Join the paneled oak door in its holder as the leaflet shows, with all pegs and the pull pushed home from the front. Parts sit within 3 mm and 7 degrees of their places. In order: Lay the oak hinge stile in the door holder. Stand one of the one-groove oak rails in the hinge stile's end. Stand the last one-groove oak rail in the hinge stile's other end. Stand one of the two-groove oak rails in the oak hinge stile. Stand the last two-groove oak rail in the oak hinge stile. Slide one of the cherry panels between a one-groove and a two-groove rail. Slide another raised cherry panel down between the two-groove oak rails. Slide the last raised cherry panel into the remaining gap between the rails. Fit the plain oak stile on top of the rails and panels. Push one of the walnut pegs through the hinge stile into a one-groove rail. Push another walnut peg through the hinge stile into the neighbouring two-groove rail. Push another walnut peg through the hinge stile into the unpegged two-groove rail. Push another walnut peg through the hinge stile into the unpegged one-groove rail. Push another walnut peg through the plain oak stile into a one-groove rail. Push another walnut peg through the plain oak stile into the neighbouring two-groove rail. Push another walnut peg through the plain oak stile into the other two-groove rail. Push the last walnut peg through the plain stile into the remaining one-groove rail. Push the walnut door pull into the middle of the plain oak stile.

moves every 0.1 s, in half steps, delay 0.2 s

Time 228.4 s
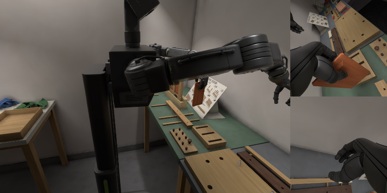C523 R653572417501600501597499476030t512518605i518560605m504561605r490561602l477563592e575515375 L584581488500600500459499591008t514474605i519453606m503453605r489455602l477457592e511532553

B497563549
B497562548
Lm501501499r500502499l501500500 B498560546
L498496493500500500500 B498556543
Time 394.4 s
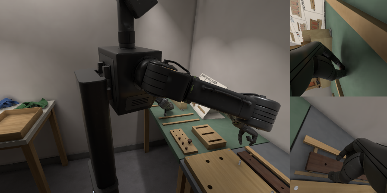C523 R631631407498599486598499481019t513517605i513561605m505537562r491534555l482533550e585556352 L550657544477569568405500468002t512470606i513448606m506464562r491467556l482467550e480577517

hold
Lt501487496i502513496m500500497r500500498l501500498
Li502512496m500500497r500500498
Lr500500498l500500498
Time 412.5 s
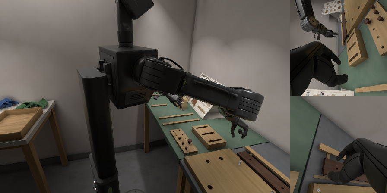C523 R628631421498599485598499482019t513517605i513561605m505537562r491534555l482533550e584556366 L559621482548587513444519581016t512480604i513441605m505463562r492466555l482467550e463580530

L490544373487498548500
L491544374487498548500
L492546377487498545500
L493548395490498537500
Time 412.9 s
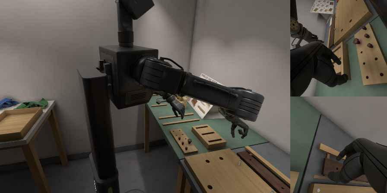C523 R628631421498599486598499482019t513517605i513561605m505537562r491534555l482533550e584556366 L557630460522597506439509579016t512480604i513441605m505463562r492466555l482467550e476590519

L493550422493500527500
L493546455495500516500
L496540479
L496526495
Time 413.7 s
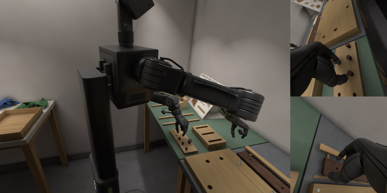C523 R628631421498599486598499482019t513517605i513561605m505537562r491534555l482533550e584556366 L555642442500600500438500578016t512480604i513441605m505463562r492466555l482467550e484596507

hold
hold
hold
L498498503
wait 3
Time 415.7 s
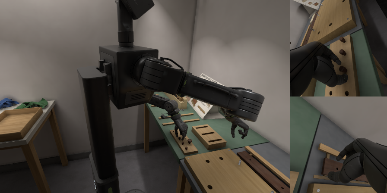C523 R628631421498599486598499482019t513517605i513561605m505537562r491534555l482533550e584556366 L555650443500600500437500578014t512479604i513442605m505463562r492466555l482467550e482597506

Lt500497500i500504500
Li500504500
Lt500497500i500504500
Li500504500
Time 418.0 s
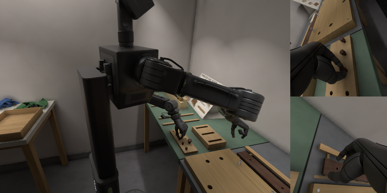C523 R628631421498599486598499482019t513517605i513561605m505537562r491534555l482533550e584556366 L555649443500600500438500578003t513473604i514452605m505463554r492466548l482466544e482597506

L497466500m500499499r500499499l500499499
L497460500
L497444500
L497422500
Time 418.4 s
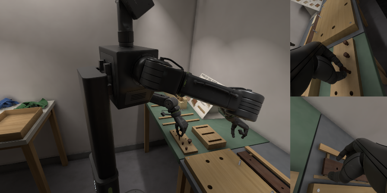C523 R628631421498599486598499482019t513517605i513561605m505537562r491534555l482533550e584556366 L555644443500600500437500578003t513473604i514452605m505462553r491465548l482465543e483596507

L497414500
L497422500
L497444500
L498468499
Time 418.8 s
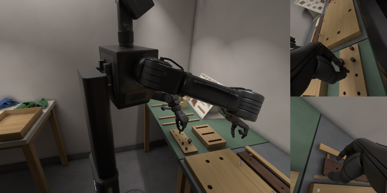C523 R628631421498599486598499482019t513517605i513561605m505537562r491534555l482533550e584556366 L555631443501600500437500578003t513473604i514452605m505462552r492465547l482465543e485593510

hold
L498494499
hold
hold
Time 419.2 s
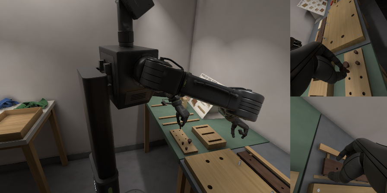C523 R628631421498599486598499482019t513517605i513561605m505537562r491534555l482533550e584556366 L555627443500600501437500578003t513473604i514452605m505462552r492465547l482465543e486592511

B501504500
Lt502489497i501510497r500499500 B504516500
B508531500
B511543501
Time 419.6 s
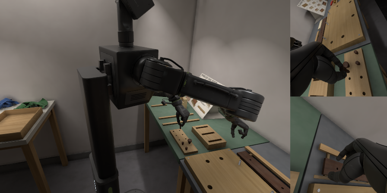C523 R628631422498599486598500482019t513517605i513561605m505537562r491534555l482533550e583556368 L555627444500600501437499578003t513472604i514452605m505462552r492465547l482465543e486592513

B512549501
Lt500494498i501508497 B512548501
Lt500497499i501505498m500501501l500500501 B510540500
L500498487m500501502r500501501l500501502 B506525500
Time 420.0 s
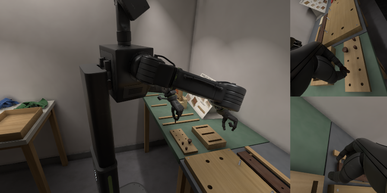C523 R623631445498599485598499482019t513517605i513561605m505537562r491534555l482533550e578556388 L549627466500600500437500578003t514472604i513451606m505462552r492464547l482465542e480592533

Lm500501503r500501502
Li500504499
hold
hold
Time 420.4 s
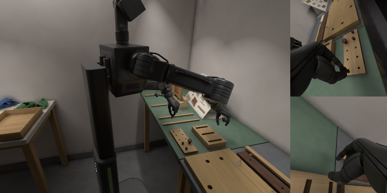C523 R621631449498599485598499482019t513517605i513561605m505537562r491534555l482533550e576556393 L547627471500600500437500578003t513473604i513451605m505463555r492465549l481466544e479592538

hold
hold
hold
hold
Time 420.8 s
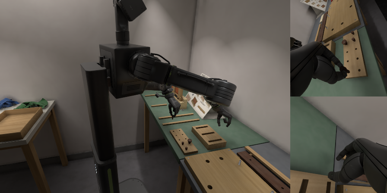C523 R621631450498599485598499482019t513517605i513561605m505537562r491534555l482533550e576556394 L547627471500600500437500578003t513473604i513451605m505463555r492465549l481466544e479592538

hold
L495492514505502494500
L489486534508504486500
L481476566513508475500i501506499m500500501r500500501l501500501
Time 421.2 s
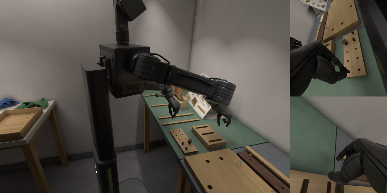C523 R621631449498599486598500482019t513517605i513561605m505537562r491534555l482533550e576556394 L547626472502600502438500578003t513473604i513451605m505463555r492465549l481466544e479592539

L476468587519512467500
L472464601523514462500
L471462606525514459500t499494499i501507498
L472462604524514461500t499493498i501508497m500500499r500500499l500500499
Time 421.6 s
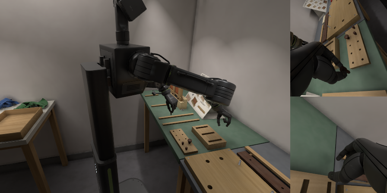C523 R621631449498599486598500482019t513517605i513561605m505537562r491534555l482533550e576556394 L545622484517598510442502581003t513473604i513451606m505463556r492465550l482466545e470588548

L474462603524514461500t500491498i502509497r500499498
L474464603524514461500t501490497i502509496m500500498l500499498
L474464605524514461500t501489496i502510496r500499498
L473464607525514459500t501488496i501511496m500499498
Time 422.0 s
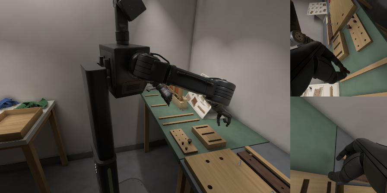C523 R621631449498599486598500482019t513517605i513561605m505537562r491534555l482533550e576556394 L542616501540589520449503586003t512473604i514452606m505463555r492464549l482466544e455578559

L476462609525514459500
L484464615525514459500
L496464619525514459500
L511466626525516459500
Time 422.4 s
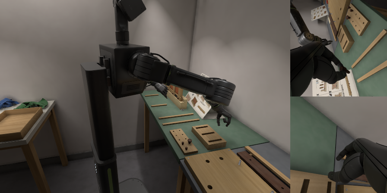C523 R621631449498599486598499482019t513517605i513561605m505537562r491534555l482533550e576556394 L539609519561574528457501590003t512472604i513452606m505462553r492464548l482465543e440564566

L520466624524514461500
L520472604521510468500t502491497i502510496
L516478576515504476500t501495499i501506498
Re502500501 L513484550510502483500t501496499i501505498m500501501r500500501e521446516
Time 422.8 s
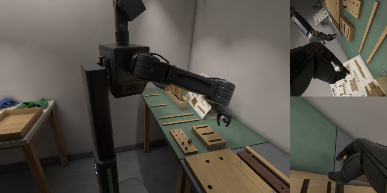C523 R621631449498599485598499482019t513517605i513561605m505537562r491534555l482533550e576556394 L541604539578555530465498594003t512472604i513452606m505462553r492464547l482465543e435550569

L507488540510502487500m500501502r500501501l500501501e528440516
L507488538508502489500r500501502e529442514
L504490538507504490500t501494498i501506498e526456509
L505490536507504490500t501493498i501507498
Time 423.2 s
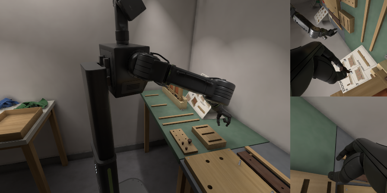C523 R621631449498599485598499482019t513517605i513561605m505537562r491534555l482533550e576556394 L544601547583546532466496594003t513473604i513451605m506463555r492465549l482466544e438541571

L507486550510506487500r500500499
L516480579514508478500t500495499i500505499e513486502
L523472607520512470500r499500500e516496502
L528470620522512464500m500500501l501500501e523512502
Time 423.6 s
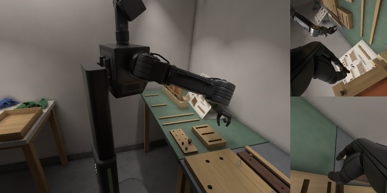C523 R621631449498599486598499482019t513517605i513561605m505537562r491534555l482533550e576556394 L546599556587538532469493595003t513472604i513451606m506463555r492465549l482466544e440537572

L527470625522514464500i501507498r500500501
L527470627523512462500t501493498i502508497
L533472619523512465500t501492498i502509497m500499499r500499499l500499499
L542478598519508472500t501490497i502510496m500500498r500499498
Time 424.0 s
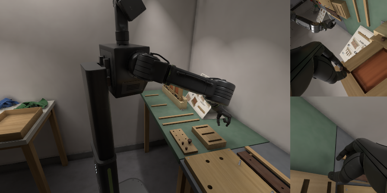C523 R621631450498599485598499482019t513517605i513561605m505537562r491534555l482533550e576556394 L551593576595516527474488596003t513473604i513451606m506463556r492465550l482466545e444538572

L546488569513506480500t501489496i501510496
L543496539i501511496m500500498l500500499
L533500519t501489496r500500499
hold
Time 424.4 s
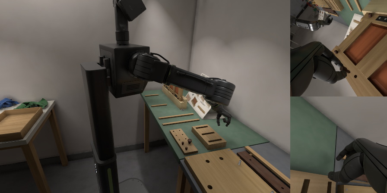C523 R621631450498599485598499482019t513517605i513561605m505537562r491534555l482533550e576556394 L558591590597501523478483596002t513472604i513452605m506463554r492464548l482465544e456542573

Lt500493498i501508497
L501498496t500496499i501505498
Lm500500502r500500501l500500501
Li501505499r500501502
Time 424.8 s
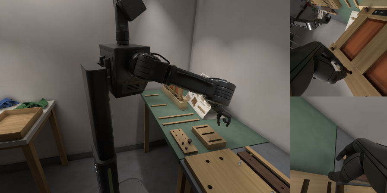C523 R621631449498599485598499482019t513517605i513561605m505537562r491534555l482533550e576556393 L560591591597500523477483596003t513472604i513451605m506462553r492464547l482465543e458543572

Ll501501502
hold
hold
hold
